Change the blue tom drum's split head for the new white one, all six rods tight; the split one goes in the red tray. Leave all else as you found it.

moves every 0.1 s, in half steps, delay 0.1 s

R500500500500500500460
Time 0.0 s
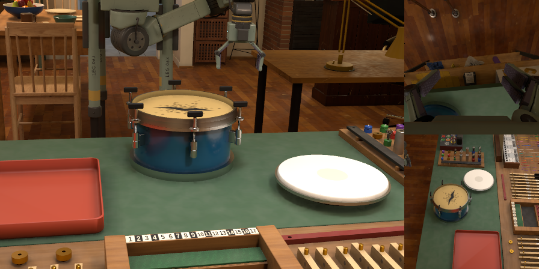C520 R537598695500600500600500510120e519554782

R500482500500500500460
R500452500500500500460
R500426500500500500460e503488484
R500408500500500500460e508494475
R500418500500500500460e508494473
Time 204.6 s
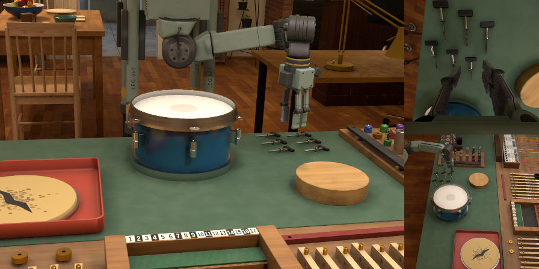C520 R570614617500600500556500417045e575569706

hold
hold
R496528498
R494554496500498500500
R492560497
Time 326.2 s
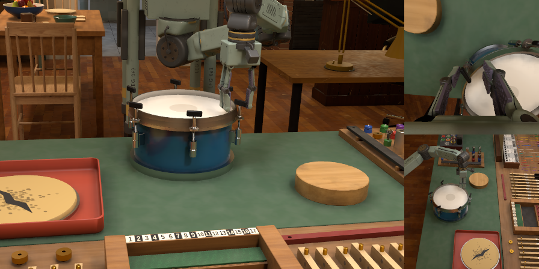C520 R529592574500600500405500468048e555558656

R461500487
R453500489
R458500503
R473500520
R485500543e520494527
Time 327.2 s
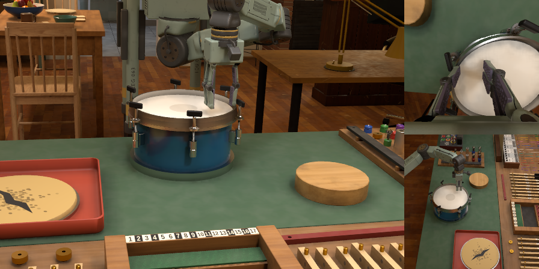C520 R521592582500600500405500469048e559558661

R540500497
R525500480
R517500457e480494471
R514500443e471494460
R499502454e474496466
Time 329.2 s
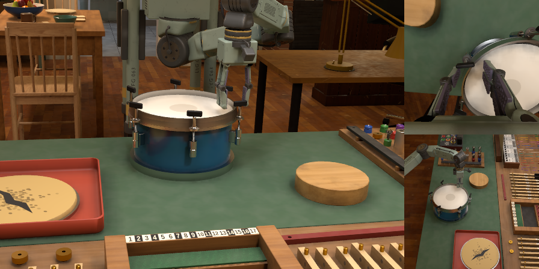C520 R528592582500600500405500468048e560559661

hold
hold
R508500469e485494481
R512500445500500500500e471494462
R499500452
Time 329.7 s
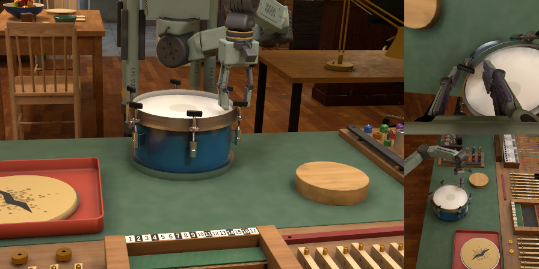C520 R529592578500600500405500468048e557558657

R480500477
R463500488
R453500489
R460500501
R475500520e507494510
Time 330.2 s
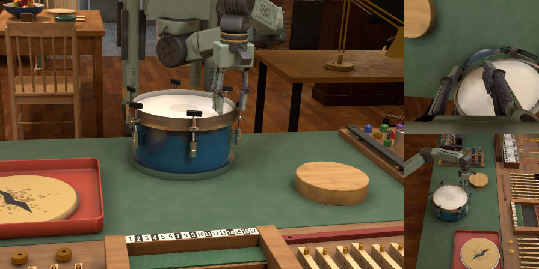C520 R522592572500600500405500469048e553558652

R485498543e522496531
R486498559e529496540
R501498548
R522500525
R539502513
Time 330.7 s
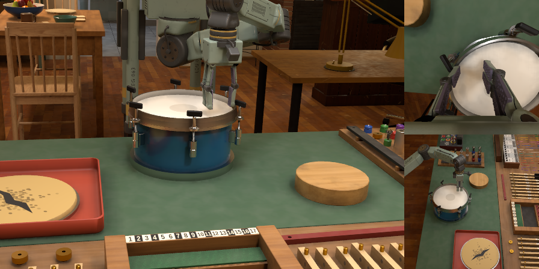C520 R519592582500600499405500469048e558558660

R547502509
R540500497
R523498484e496496496
R515492485
R514484493
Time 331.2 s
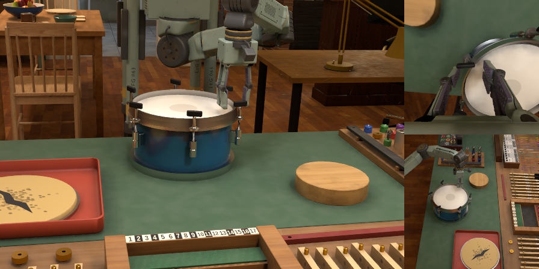C520 R528592581500600500405500468048e559558661

R510474499500494500500
R504472500500484500500
R502478498500458498500e492478503
R500488500500432498500e492476507
R500492500500416500500e495478508
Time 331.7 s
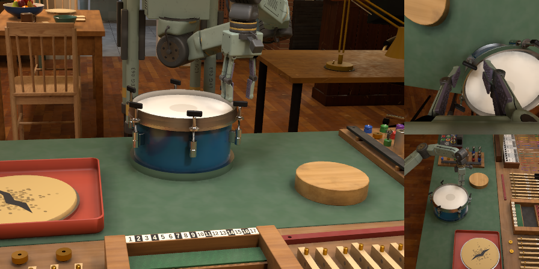C520 R530586581500600500414500449048e558553662

R502494500500406500478e495480508
R502496498500404500500
R502498498500404500500e495478508
R500498500500402500500
R500498500500402500500e493474511
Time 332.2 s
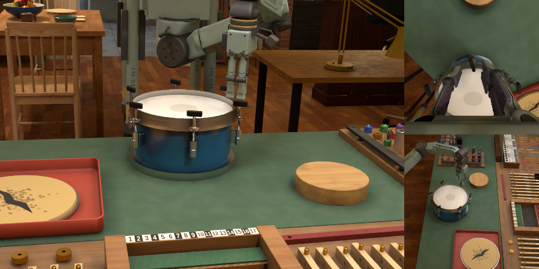C520 R530585581500600500483500402034e556548663

R500500500500404500500
R502498498500402500500e498496502
R502498500500402500500
R502500500500404500500
R502498500500402500500e500500500
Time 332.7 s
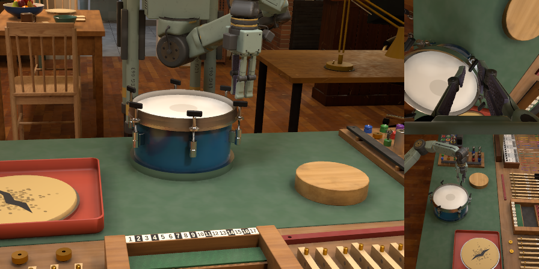C520 R530585580500600500565500424026e555545664

R502498498500402500500
R502500498500402500500
R500500500500402500500e502504498
R502500500500404500500
R502502498500402500500
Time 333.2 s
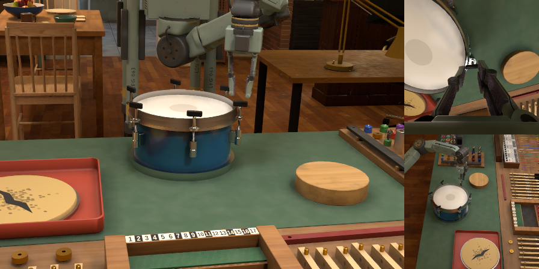C520 R530585580500600500600500503026e555546664

R502500498500404500500e500502498
R502500500500402500500
R502502500500402500500
R500500500500404500500e500502498
R500500500500406500500
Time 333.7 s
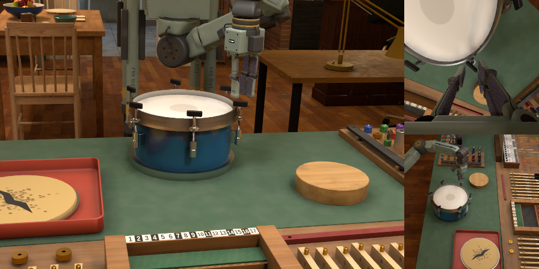C520 R531585580500600500561500579026e555545664

R502502498500416500500
R502500500500438500500e500498502
R500498500500458500500e504512494
R500500500500478500500
hold
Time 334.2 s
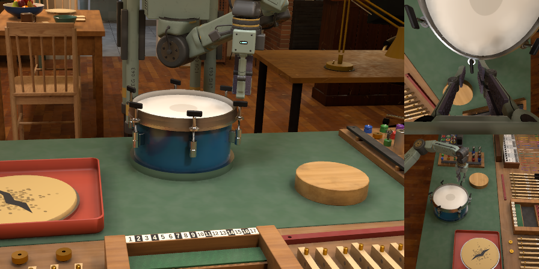C520 R531585580500600500507500600026e555546664

hold
R500500500500500500500
hold
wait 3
R500516500500498500497
R500532500
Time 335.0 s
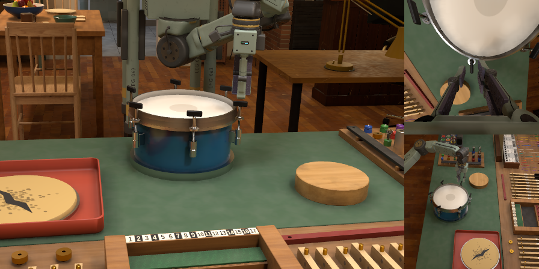C520 R531586580500600500506500600025e556547664

R500538500
R500530500
R500518500
hold
hold
